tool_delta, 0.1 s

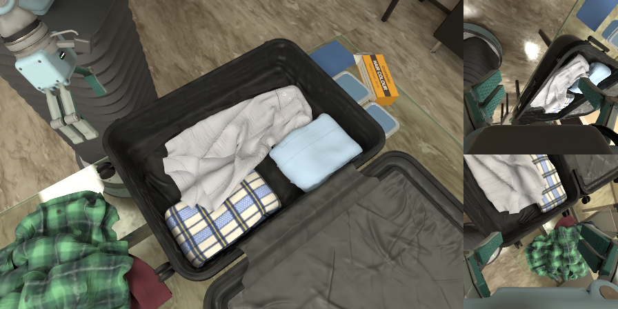R -239 492 312, 35 90 -26, 7 -30 -95, 120. L 84 632 842, 7 90 -43, 87 -27 -42, 120. Camera 858, 3 90 43, 100 -3 0

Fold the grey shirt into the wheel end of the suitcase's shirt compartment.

R504502500501502501500 L500500500
